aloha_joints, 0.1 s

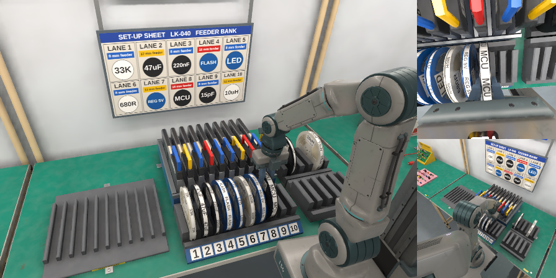R joints 84 1 11 134 0 45 12, 156 -306 150, 0 -1 -100, -99 -11 0, 21. Torso joints 492. Base. Camera 507 362 827, -17 -80 -58, -98 19 3
[1.459, 0.015, 0.197, 2.336, -0.009, 0.782, 0.209, 0.19, 0.492, 0.000, 0.000, 0.000]

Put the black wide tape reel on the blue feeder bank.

[1.452, 0.050, 0.193, 2.356, -0.019, 0.729, 0.220, 0.00, 0.492, 0.000, 0.000, 0.000]
